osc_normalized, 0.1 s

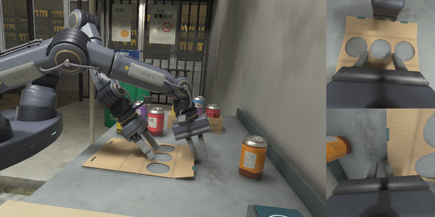R 741 -97 846, 37 -2 -93, -92 7 -37, 20. L 591 -85 843, 64 -4 -76, -7 -100 0, 69. Base. Camera 654 -803 1142, -5 98 -21, 100 7 6

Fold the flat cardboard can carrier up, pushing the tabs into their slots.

[-0.004, 0.001, 0.004, 0.000, 0.000, 0.000, 0.63, -0.133, 0.009, 0.021, 0.004, -0.025, -0.001, -0.26, 0.000, 0.000, 0.000]
